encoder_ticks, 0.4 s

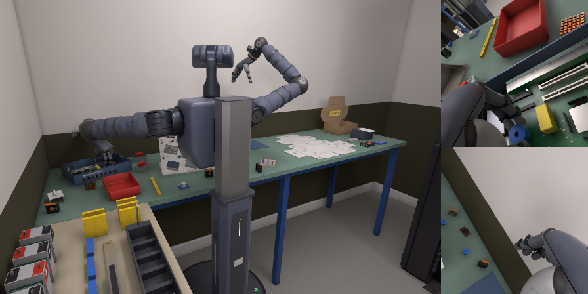R joints 13 109 36 101 123 -93 3, 358 -379 462, 0 0 -100, 91 42 0, 96, tips 15 -12 123, 21 106 124, 4 106 125, -13 107 122, -28 104 102. L joints 77 44 -82 51 105 -113 -143, 525 390 41, 1 -1 -100, 89 46 0, 17, tips 16 -30 124, 24 -62 125, 7 -63 125, -10 -43 56, -22 -42 51. Torso joints 689. Base. Camera -876 536 547, 81 -51 -31, -53 -85 1
2191,3288,2458,3198,3452,987,2082,96,15,-12,123,21,106,124,4,106,125,-13,107,122,-28,104,102,2922,2551,1117,2629,3245,760,420,17,16,-30,124,24,-62,125,7,-63,125,-10,-43,56,-22,-42,51,689,0,0,2048

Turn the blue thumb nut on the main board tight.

2191,3286,2457,3196,3451,986,2081,96,15,-12,123,21,106,124,4,106,125,-13,107,122,-28,104,102,2936,2535,1089,2635,3219,740,359,3,18,-56,114,22,-47,120,6,-50,119,-10,-44,55,-21,-41,51,689,0,0,2048
